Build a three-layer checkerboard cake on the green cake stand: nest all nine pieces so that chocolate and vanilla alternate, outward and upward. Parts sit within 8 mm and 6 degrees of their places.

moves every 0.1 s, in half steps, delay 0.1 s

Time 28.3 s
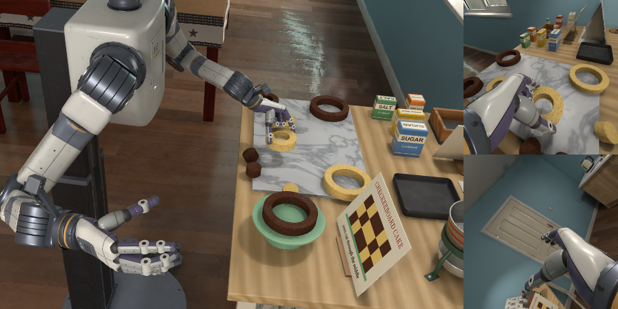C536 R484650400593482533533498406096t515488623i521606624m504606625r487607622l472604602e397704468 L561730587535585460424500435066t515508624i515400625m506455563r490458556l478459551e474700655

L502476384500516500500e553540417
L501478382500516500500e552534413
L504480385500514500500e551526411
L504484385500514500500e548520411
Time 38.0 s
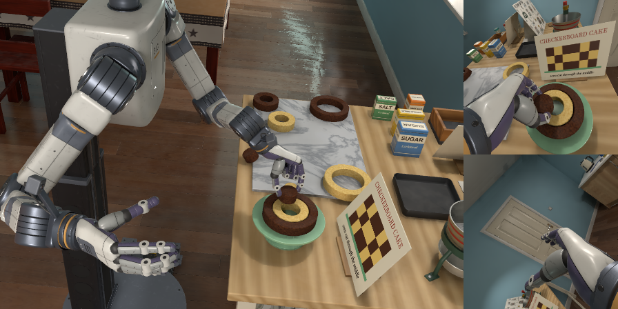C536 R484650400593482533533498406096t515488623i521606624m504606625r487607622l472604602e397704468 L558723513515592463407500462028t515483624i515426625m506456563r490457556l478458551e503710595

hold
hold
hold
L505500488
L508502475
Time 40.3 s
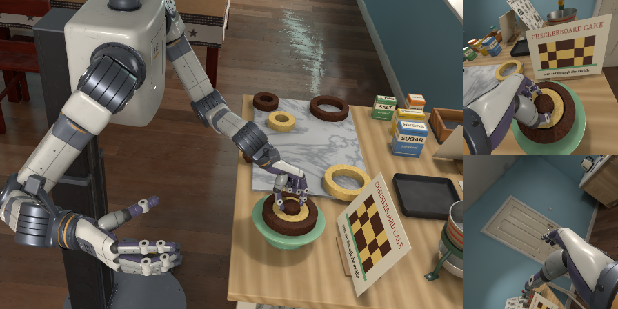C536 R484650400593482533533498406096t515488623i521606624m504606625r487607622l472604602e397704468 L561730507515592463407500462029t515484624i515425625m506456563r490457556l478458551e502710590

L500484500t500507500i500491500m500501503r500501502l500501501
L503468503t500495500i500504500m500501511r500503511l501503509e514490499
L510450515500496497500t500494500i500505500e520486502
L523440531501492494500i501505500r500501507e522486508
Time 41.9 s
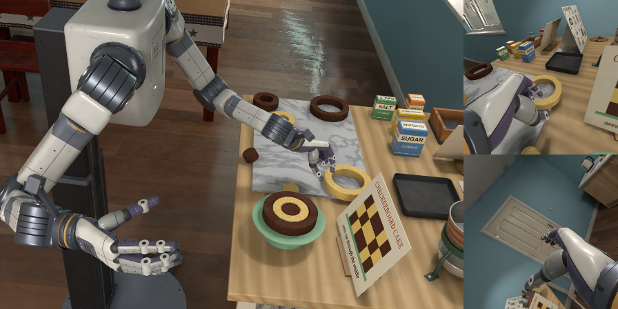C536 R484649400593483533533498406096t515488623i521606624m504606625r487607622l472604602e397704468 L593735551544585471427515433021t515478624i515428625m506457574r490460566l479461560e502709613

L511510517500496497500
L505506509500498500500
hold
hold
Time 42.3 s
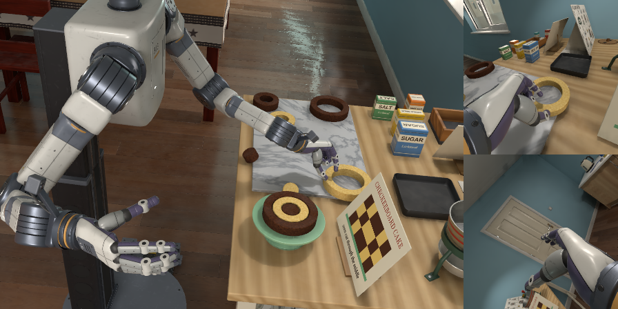C536 R484650400593482533533498406096t515488623i521606624m504606625r487607622l472604602e397704468 L596738556547584472430516431021t515478624i515428625m506457574r490460566l479461560e502709615

hold
L508504491
L517510483
L524518475
L525526474
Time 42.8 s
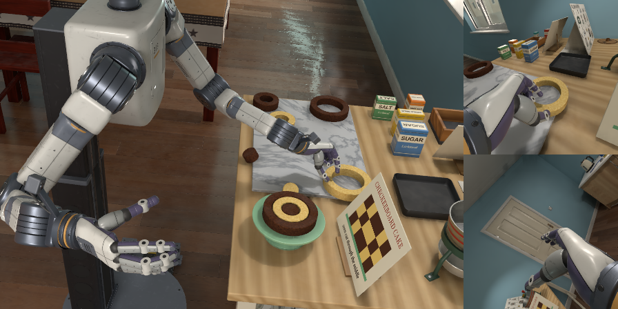C536 R484649400593482533533498406096t515488623i521606624m504606625r487607622l472604602e397704468 L598739554547584472429516431021t515478624i515428625m506457574r490460566l479461560e503708613

L517538480
L508542491t500495500i500505500
L502536499
L500522500t500495500i500505500
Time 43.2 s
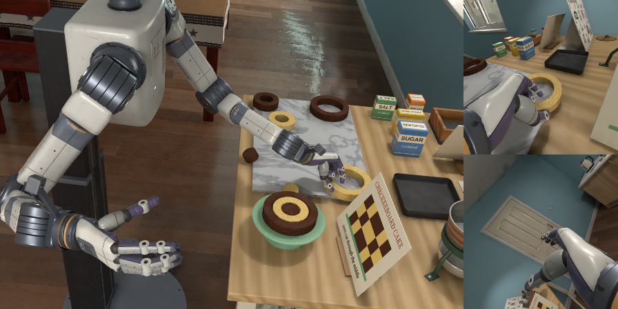C536 R484650400593482533533498406096t515488623i521606624m504606625r487607622l472604602e397704468 L602746550546584472429516431020t515477624i515429625m506457574r490460566l479461560e504708607

Lt500496500i500505500
Lt500496500i500505500
Lt500496500i500505500
Lt500499500i500502500
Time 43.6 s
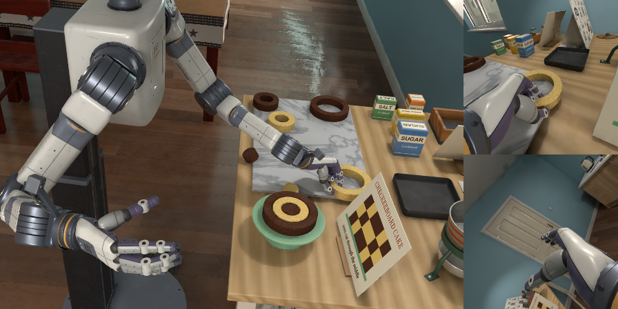C536 R484650400593482533533498406096t515488623i521606624m504606625r487607622l472604602e397704468 L602749550547584472429516431011t515472625i515436626m506457574r490460566l479461560e504709607

Lt501494498i501507498m500500499r500500499l500500499
Lt501489497i502512496m500500497r500500497l501500497
Lt501486496i502514495
Lt501486496m500500497r500500497l501499497
Lt501485496i502514496m500500497r500500497l501500497
L500492500m500500497l500500498
L500480500m500500497r500500497l500500498e506494508
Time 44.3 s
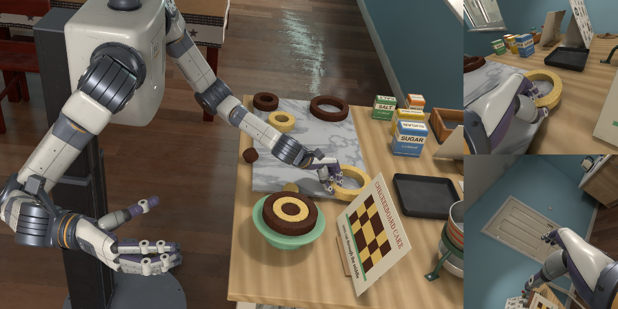C536 R484650400593482533533498406096t515488623i521606624m504606625r487607622l472604602e397704468 L602749550546584472429516431009t515471624i515438625m507456570r490460562l479461556e504709607

L500458500500502500500e510492512
L499436498500504500500m500500497r500499497l500499498e511490517
L493414495502506499500e514490520
L489398493502510499500m500500497r500499498l500499498e518486522
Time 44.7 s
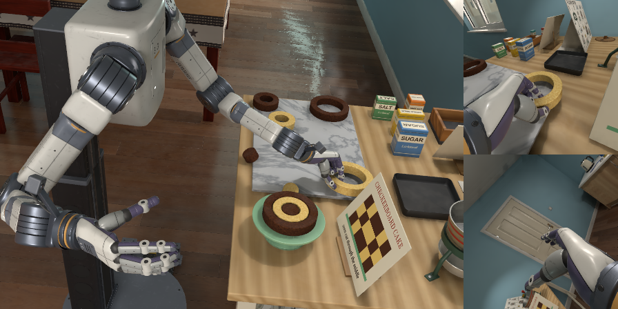C536 R484650400593482533533498406096t515488623i521606624m504606625r487607622l472604602e397704468 L602742550546584471429515432008t516470624i515437626m507456567r490460559l479460553e505707609

L482392484502512499500e517484517
L475392476502514499500e518484509
L459404464502514499500t500487496i503515495m500499498r500499499l500499499e514490499
L445420452500514497500e510496490
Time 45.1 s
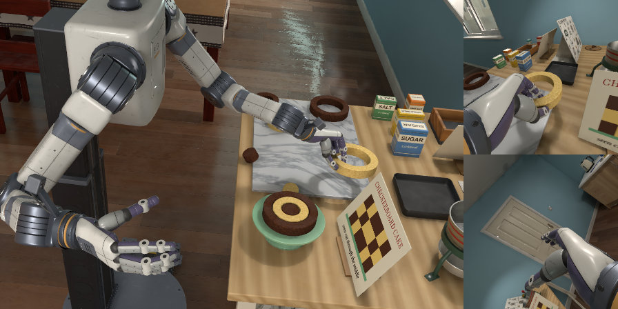C536 R484649400593482533533498406096t515488623i521606624m504606625r487607622l472604602e397704468 L598721547544584468424517437008t516470624i515437626m507456564r490459557l478459552e509705612

L431446438500514497500e501504479
L421472430502514499500e491510471
L416494427502512499500e483516467
L415506425502514499500
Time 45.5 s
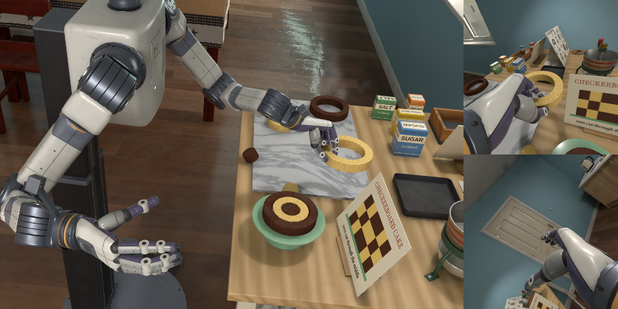C536 R484650400593482533533498406096t515488623i521606624m504606625r487607622l472604602e397704468 L585709536542583464418518445009t516470624i516437626m507455562r490458556l478458551e509705609

L415512425502514499500
L416516427502514499500
L417522428500512500500e473518465
L417528428499514498500e473516468
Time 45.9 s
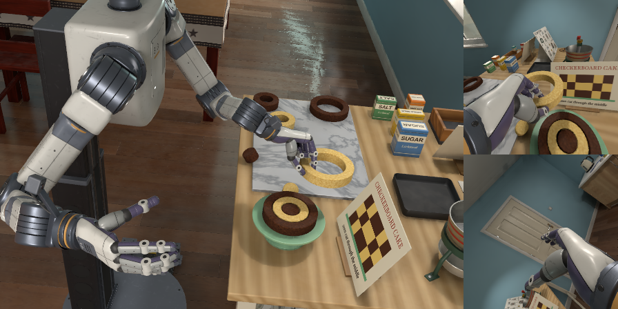C536 R484650400593482533533498406096t515488623i521606624m504606625r487607622l472604602e397704468 L568711521539583461414519453009t515470624i516437626m507455562r490458556l478458551e504709601

L420538431500514497500e472516469
L424546436502512499500e467516470
L437544446500510500500
L459536464500506500500
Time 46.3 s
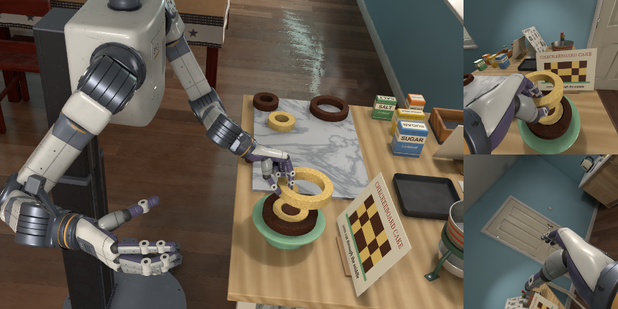C536 R484650400593482533533498406096t515488623i521606624m504606625r487607622l472604602e397704468 L551718506537583458410520461009t515470624i516437626m507455562r490458556l478458551e498712594

L479522481
L488512492500502500500
L495504497
hold
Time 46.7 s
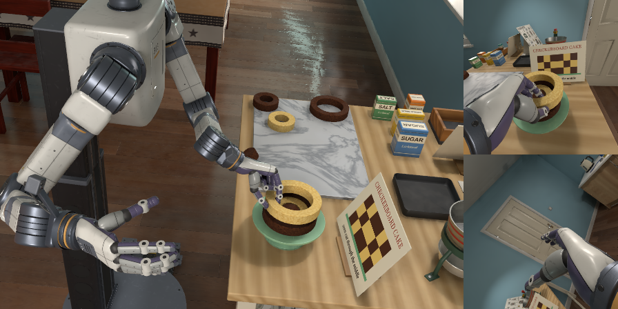C536 R484650400593482533533498406096t515488623i521606624m504606625r487607622l472604602e397704468 L545724501535583457409520464009t515470624i516437626m507455562r490458556l478458551e495714592

hold
hold
L500506503503500497500
L499510506506500498500
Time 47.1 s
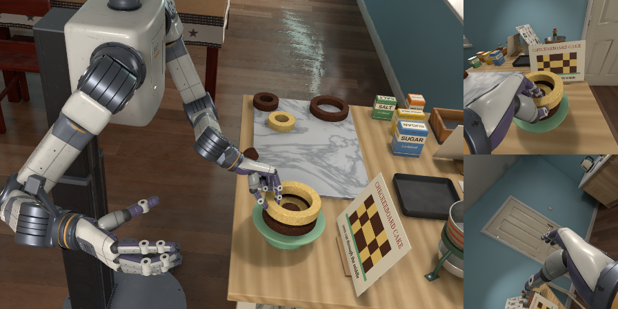C536 R484650400593482533533498406096t515488623i521606624m504606625r487607622l472604602e397704468 L545724501535583457409520464009t515470624i516437626m507455562r490458556l478458551e495714592

L499514506506500498500
L500512503504500499500
L498512501
L498508501502500499500
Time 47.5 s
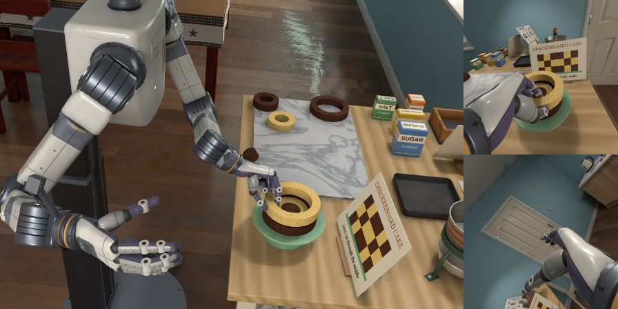C536 R484650400593482533533498406096t515488623i521606624m504606625r487607622l472604602e397704468 L545726502536584460409522465009t515470624i516437626m507455562r490458556l478458551e494714592

L498506501
L500504500
hold
hold
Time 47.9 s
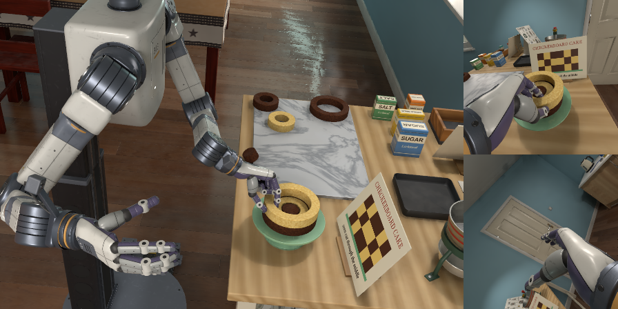C536 R484650400593482533533498406096t515488623i521606624m504606625r487607622l472604602e397704468 L545728502536584460409523465009t516470624i516437626m507455562r490458556l478458551e494714592

L500504500t501491497i501512496r500499499
Lt500497499i500504499r500499500
Lt500501500i500499500r500501500
L500500500t500503500i500497500r500501500
L501486502500498500500t500505500i501495500
L501470504t500503500i500498499m500501503r500501502l500501501e510494497
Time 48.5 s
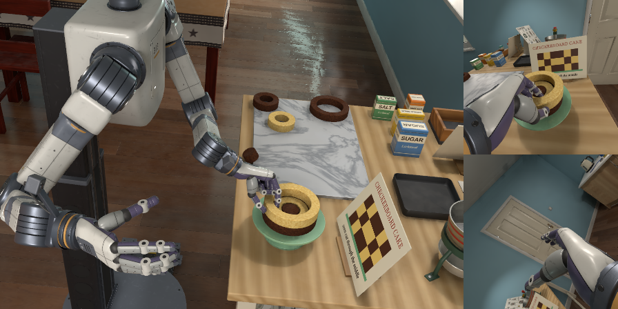C536 R484650400593482533533498406096t515488623i521606624m504606625r487607622l472604602e397704468 L545728502536584461409523465012t516472624i516434626m507455562r490458556l478458551e494714592

L500460528498494501500t500508501i500492500m500501505l500501504e510496512
L500462560498490501500t499519501i499482500m500501506r500501506l500501503e504502536
L500476591497484503500t499530500i499472500m500500506r500501504l501501505e492508559
L501490608496480501500t500528499i500472498m499500506e482508575
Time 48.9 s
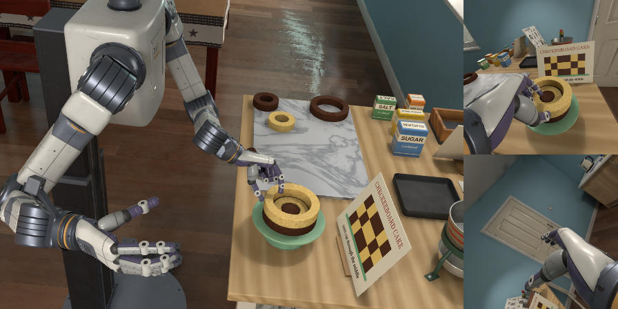C536 R484650400593482533533498406096t515488623i521606624m504606625r487607622l472604602e397704468 L545721510538584461411522460033t515486625i516420626m507456568r490460560l478460554e495714595

L502502615496478501500t500521498i500481498m499500505r500500502l500500503e475508583
L501506614496478501500i500490498r500500502l500500502e472504583
L501508614497478503500r500500502e470500582
L501508614497478503500r500500502l501500501e468496584
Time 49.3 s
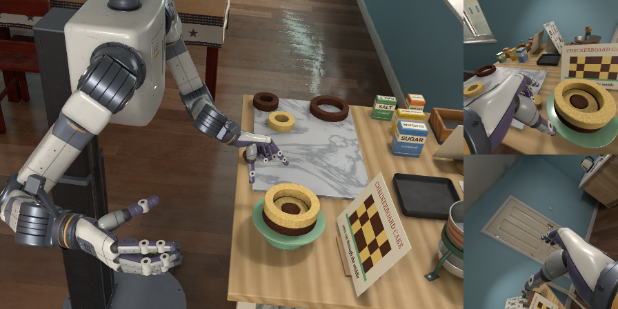C536 R484650400593482533533498406096t515488623i521606624m504606625r487607622l472604602e397704468 L545721533542583464418519446071t515512623i515395624m506457574r490460563l478460558e490715611

L499510615497478503500r500500502l501500501e465490583
L499510612496478501500e464486585
L499512612496478501500l500501501e462480583
L501512614497476503500e462474583
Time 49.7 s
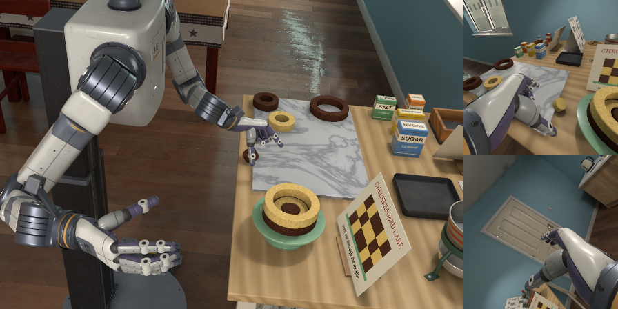C536 R484650400593482533533498406096t515488623i521606624m504606625r487607622l472604602e397704468 L545722556546583469427516434071t515512623i515396624m506457574r490460565l479460559e483713629

L501512614497476503500e461468582
L501512614497478503500e461462582
L501514614496478501500e461456582
L502514615496478501500e461450579
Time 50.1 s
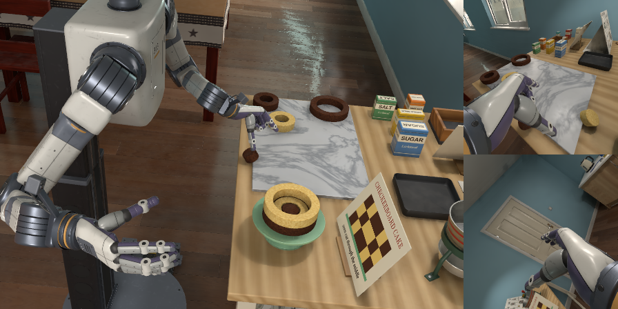C536 R484650400593482533533498406096t515488623i521606624m504606625r487607622l472604602e397704468 L545725580549583474438513423071t515512623i515396624m506457574r490460565l479461560e475707645

L501514614497478503500e463444575
L501514614497478503500e468436571
L499514612497476503500e470432567
L499514612496476501500e473428561
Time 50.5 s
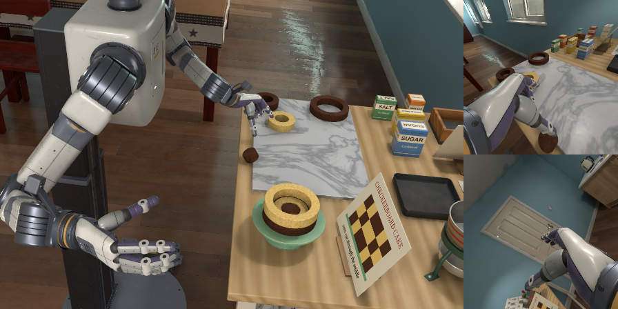C536 R484649400593482533533498406096t515488623i521606624m504606625r487607622l472604602e397704468 L546728603552583479450510414071t515512623i515396624m506457574r490460565l479461560e468695662

L501514611496478501500e478424558
L502516615497478503500e482420554
L501516614497478503500e488416549
L501516614497478503500
